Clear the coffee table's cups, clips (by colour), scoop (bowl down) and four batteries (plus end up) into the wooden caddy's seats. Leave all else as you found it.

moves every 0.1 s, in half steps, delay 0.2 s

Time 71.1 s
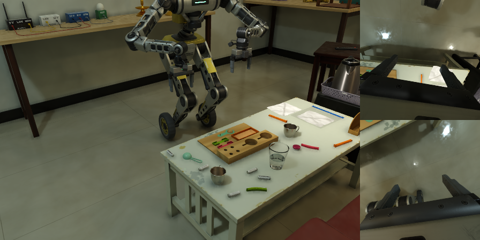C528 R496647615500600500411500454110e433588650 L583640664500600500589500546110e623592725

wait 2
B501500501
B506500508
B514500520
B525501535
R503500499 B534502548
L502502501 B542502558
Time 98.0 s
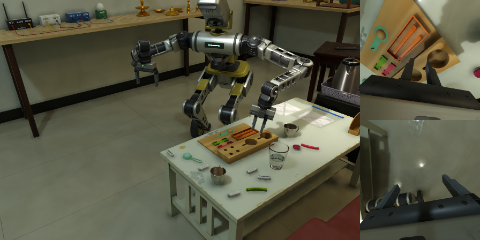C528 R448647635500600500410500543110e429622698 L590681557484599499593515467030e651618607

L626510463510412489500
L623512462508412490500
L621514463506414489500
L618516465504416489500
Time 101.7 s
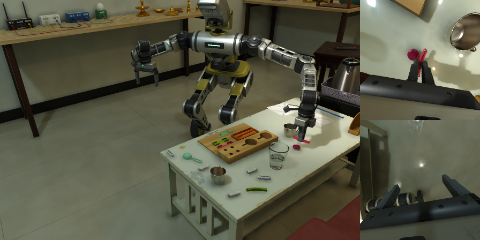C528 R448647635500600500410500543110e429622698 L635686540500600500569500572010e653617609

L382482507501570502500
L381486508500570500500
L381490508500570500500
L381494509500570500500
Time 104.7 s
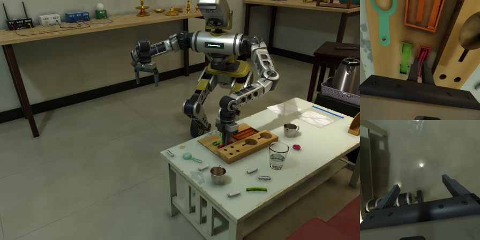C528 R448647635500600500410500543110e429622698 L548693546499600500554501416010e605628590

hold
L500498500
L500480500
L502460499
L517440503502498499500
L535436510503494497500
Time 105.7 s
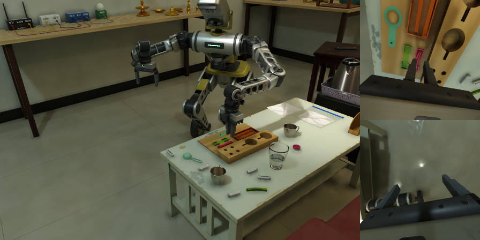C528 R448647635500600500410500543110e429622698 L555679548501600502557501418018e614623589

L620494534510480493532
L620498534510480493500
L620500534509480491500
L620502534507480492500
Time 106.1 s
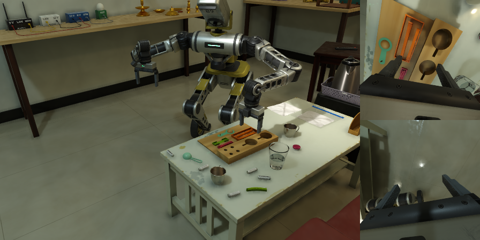C528 R448647635500600500410500543110e429622698 L581676555505600509568503427090e634619595

L620504532507482492500
L620506532509482491500
L615506532508482490500
L607506529507482490500
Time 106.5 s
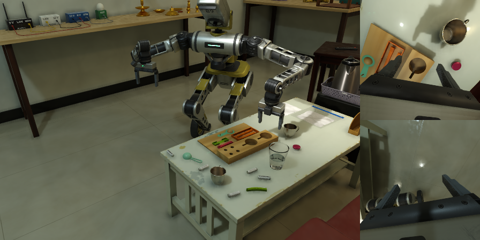C528 R448647635500600500410500543110e429622698 L606676562508598515578503438090e651615606

L582506522506486493500
L557504514505492496500
L530502508503496497500
hold
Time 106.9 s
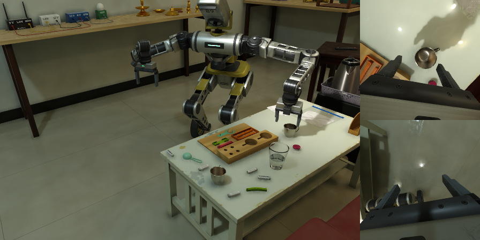C528 R448647635500600500410500543110e429622698 L628677568512597522586501448090e660610615

hold
hold
hold
hold
hold
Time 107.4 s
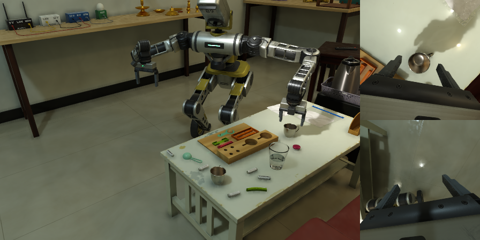C528 R448647635500600500410500543110e429622698 L632678569513596523586500450090e661609617

L499520498498500501500
L498540496
L499550498
L499544498
L500528500
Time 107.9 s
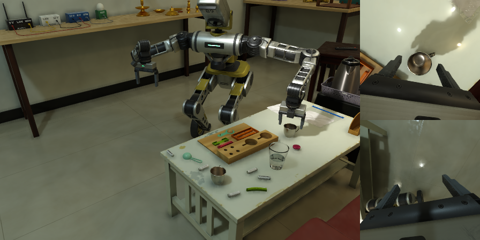C528 R448647635500600500410500543110e429622698 L632683569513597522587500450090e661610616

hold
hold
L500500500500500500462
hold
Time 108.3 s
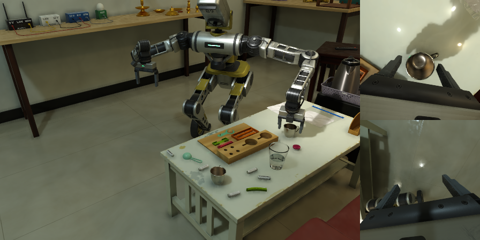C528 R448647635500600500410500543110e429622698 L632688569513597522586500450090e660612615

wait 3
L500500500500500500492
hold
hold
L497482499498506501500
L495464498500516504500
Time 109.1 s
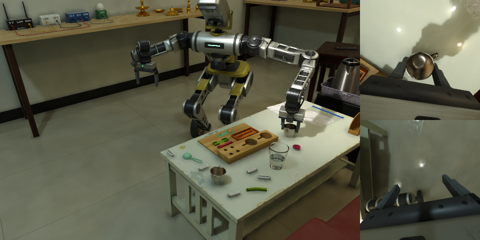C528 R448647635500600500410500543110e429622698 L632688569513597522586500450059e660612615

L483454492499542512500
L471460489497568517500
L464468488495584518500
L463478486493588519500
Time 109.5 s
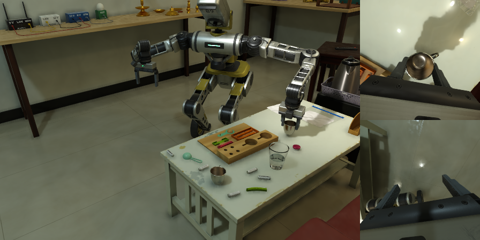C528 R448647635500600500410500543110e429622698 L630682568512597520578503438059e661610616

L462484484492590517500
L464488483493590514500
L463490486492590510500
L463492486489590509500e498494496
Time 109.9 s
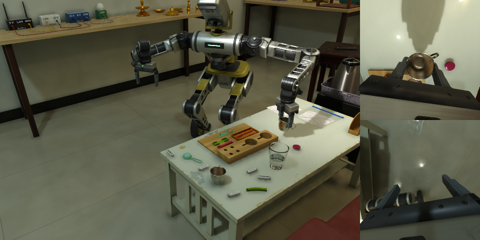C528 R448647635500600500410500543110e429622698 L622676565508599508525506403059e661609616

L463494486489590505500e498494496
L465496485488590503500
L463498486487590501500
L463498486487590499500
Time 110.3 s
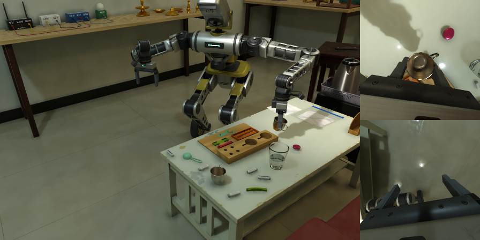C528 R448647635500600500410500543110e429622698 L614675562504600497460499408059e661609616

L461500487485590496500
L463502486483590492500
L465506485482588490500
L465508485482584490500
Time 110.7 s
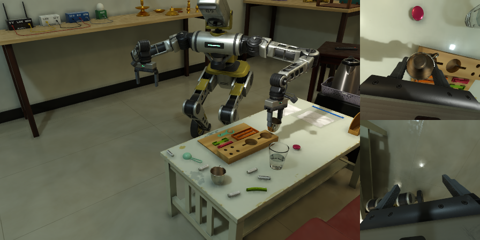C528 R448647635500600500410500543110e429622698 L606674559499599486412493452059e660610614

L471510489485568491500
L481512493490546492500
L491510495496524495500
L497504499
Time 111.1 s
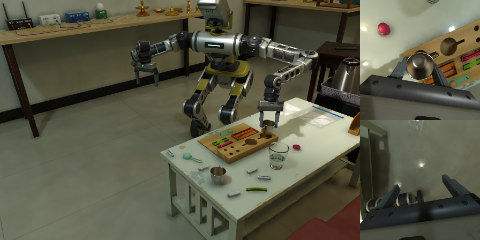C528 R448647635500600500410500543110e429622698 L599676556495597476401497510059e658611613

hold
L500500500500500500500
L500500500
hold
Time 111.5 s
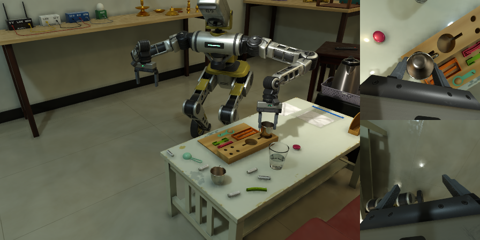C528 R448647635500600500410500543110e429622698 L598677555494597475402500521059e658612613

hold
L500516500
L500532500
L500540500499498498500
L500536500499498498500
L500522500
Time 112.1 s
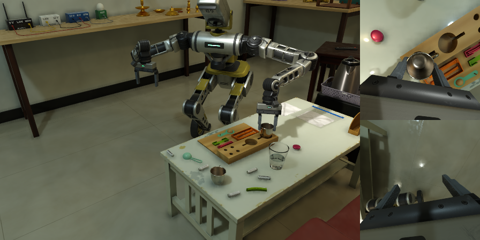C528 R448647635500600500410500543110e429622698 L598681555494597475402500521059e657613612

hold
L500500500
hold
L500500500500500500515
hold
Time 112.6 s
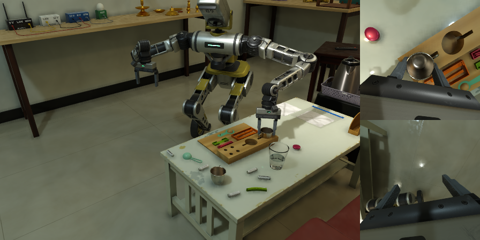C528 R448647635500600500410500543110e429622698 L598685555495597474402501520059e657615612

hold
hold
L501498502
L501482502
L500460500
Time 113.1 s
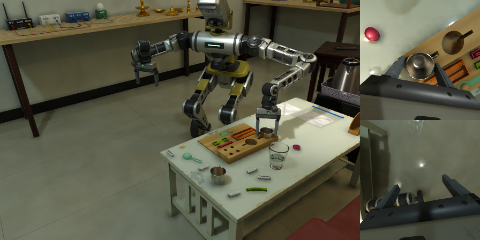C528 R448647635500600500410500543110e429622698 L598685555495597474402501520074e656615612

L499438503
L496422511501500502500
L491412535498500505500
L485412559494500507500
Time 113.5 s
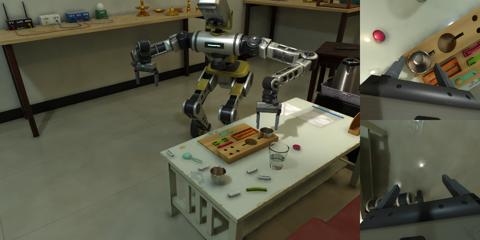C528 R448647635500600500410500543110e429622698 L598676556495597474402500520074e658612612

L480428577493502510500
L477448585494502511500
L480468573495500509500
L485482550497500508500
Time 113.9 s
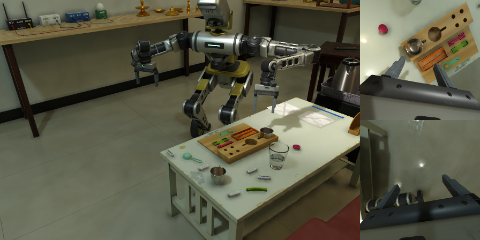C528 R448647635500600500410500543110e429622698 L595659569489595471402495521074e663606619

L492494526
L498498510
hold
hold
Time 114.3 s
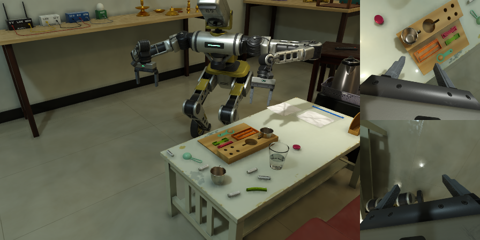C528 R448647635500600500410500543110e429622698 L592655578485594468403492521074e666602624

B500500499
B500500492
B500500479
B500500464
R498500501 L497500499 B500500451
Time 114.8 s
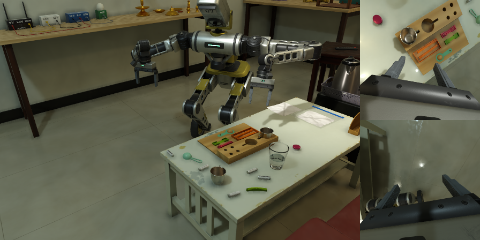C528 R447647637500600500410500544110e429622699 L590655578485594469403491523074e666602623

R499500503 B500500440
B500500432
L500500500500502500500 B500500427
B500500426
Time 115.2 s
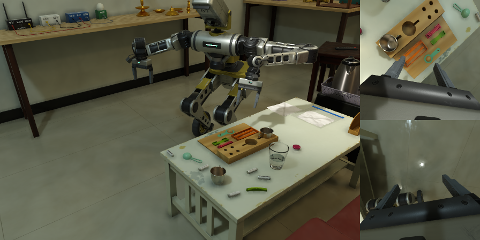C528 R439647654500600500418500557110e431622716 L572656574480594472408491537074e655602609

R498500501 B500500428
B500500434
R500500500 B500500442
B500500453
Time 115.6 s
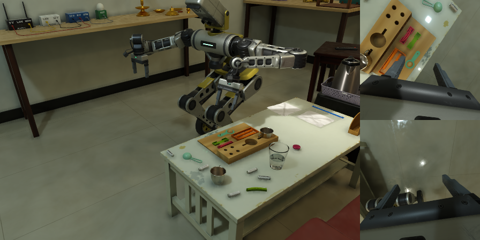C528 R433647680500600500432500574110e439622743 L545656573474594477418492557074e634602590

R501500498 B500500467
R500500497 B500500483
R500500497
L503500500500498500500
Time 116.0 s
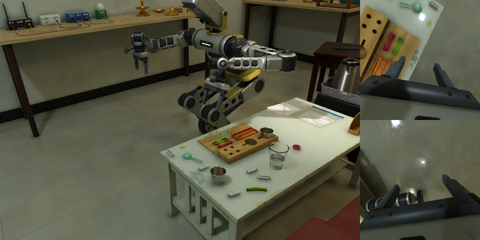C528 R432647696500600500442500581110e447622759 L530656576472594480426492567074e618602580

hold
hold
hold
B502500500
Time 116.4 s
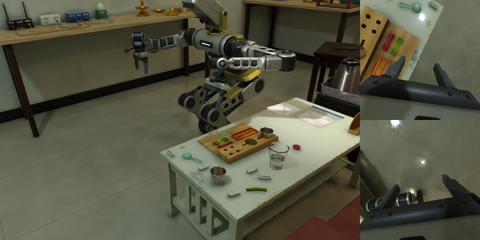C528 R432647696500600500442500581110e447622760 L530656576472594480425492566074e618602579

B507500500
B515500500
B523500500
B531500499
B539500499
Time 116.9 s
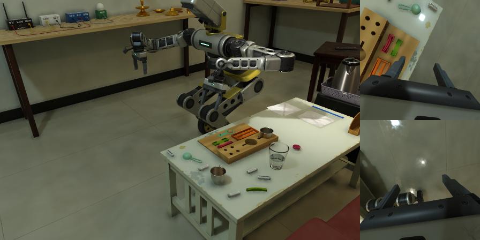C528 R431647695500600500442500581110e445622758 L529655575472594480425492566074e615602578

B546500500
B552500500
B557500499
B561500499
